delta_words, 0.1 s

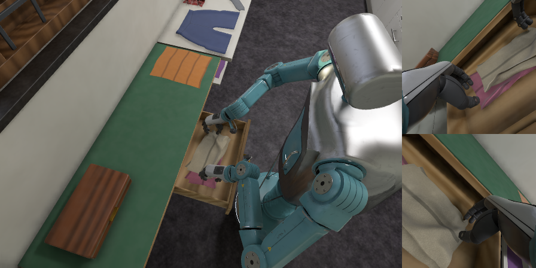R 98 985 632, 6 100 -2, -96 6 28, 33, tips 14 23 124, 22 70 126, 4 71 126. L 85 957 378, -7 100 2, 96 7 -28, 32, tips 15 -23 124, 21 -70 125, 4 -70 125. Base. Camera 1696, 3 85 53, 100 -4 0

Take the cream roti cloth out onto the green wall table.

R right 2 down 6 near 1 tipaway 0 close 2t500500500i499499499m500499499 L right 0t500500500i500500500m500500500
